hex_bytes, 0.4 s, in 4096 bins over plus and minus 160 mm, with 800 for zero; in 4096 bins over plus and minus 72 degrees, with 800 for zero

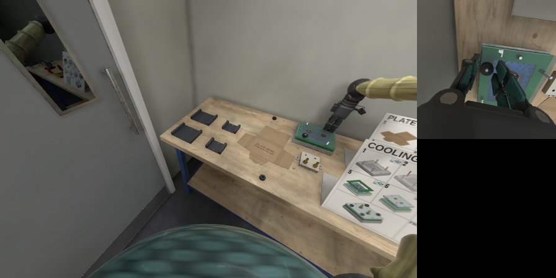R 709 514 631, 0 100 1, -67 1 -74, 35. Base. Camera 597, 0 70 72, 100 0 0

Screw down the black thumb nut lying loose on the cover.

8027F88007FA7FF7ADD43800800800
